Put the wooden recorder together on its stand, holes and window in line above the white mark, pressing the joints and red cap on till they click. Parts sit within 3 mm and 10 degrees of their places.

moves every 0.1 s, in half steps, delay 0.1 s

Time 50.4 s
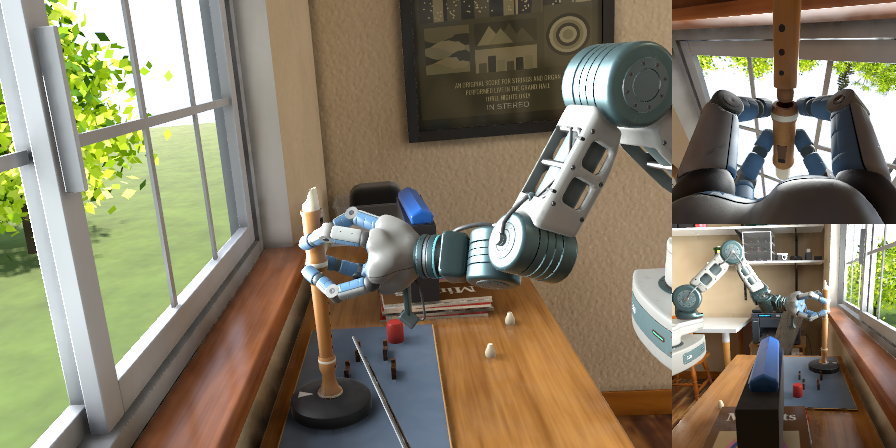C514 R487567477408502538471430434038t500471657i531500657m500529657r472500656e582512445

R500500502502480500500m503456470
Rm503456470
R500500500m503456470
Rm503456470
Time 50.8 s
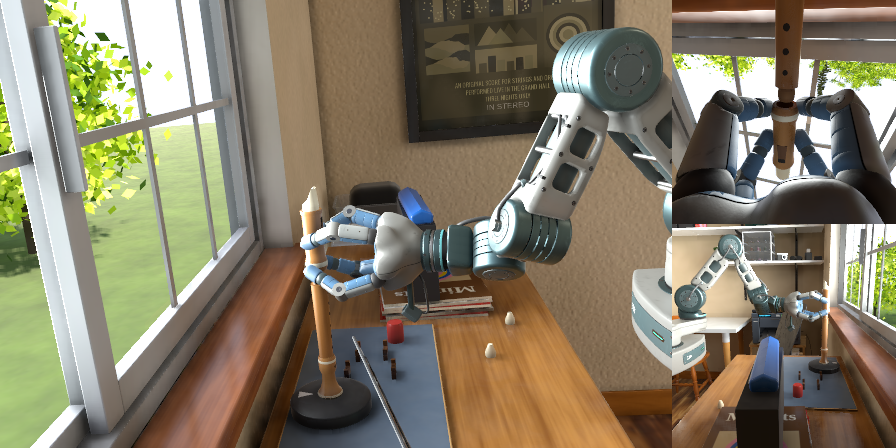C514 R487567477404501528479431431038t500471657i531500657m500529657r471500656e581510449

Rm503456470
Rm503456470
R500504500m503456470
R500506500m503456470
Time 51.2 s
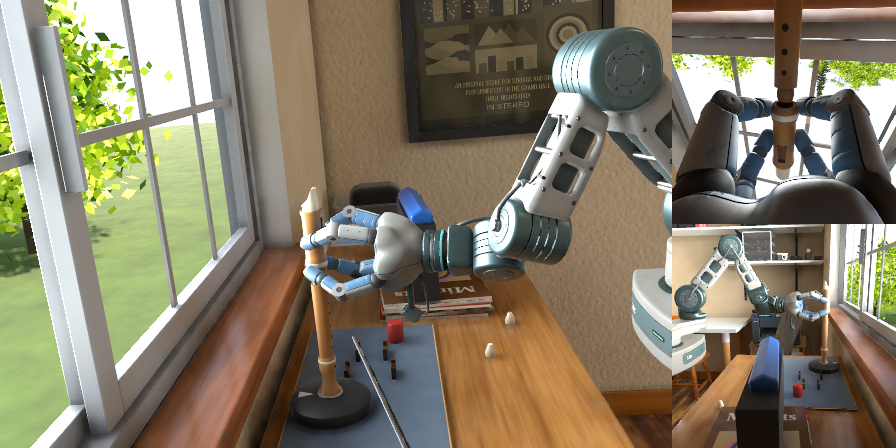C514 R487568477404501528479431431038t500471657i531500657m500529657r471500656e581510449

R500508500m503456470
R500510500t501529485m503456470
R500512500t501529485m503456470
R500510500t501529485m503456470
